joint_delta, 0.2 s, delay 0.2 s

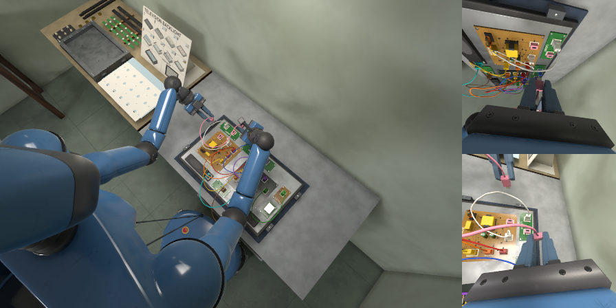R joints -11 21 87 36 -76 99, 633 17 181, 37 65 -67, 91 -10 40, 17. L joints 14 27 81 47 -108 -100, 591 185 181, 8 -70 -71, 97 -10 21, 17. Torso joints 723. Base. Camera 169 -284 1155, 30 26 -92, 55 -83 -6

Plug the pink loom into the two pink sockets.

R460578277534555589483 L459528354454544429483 B500500500
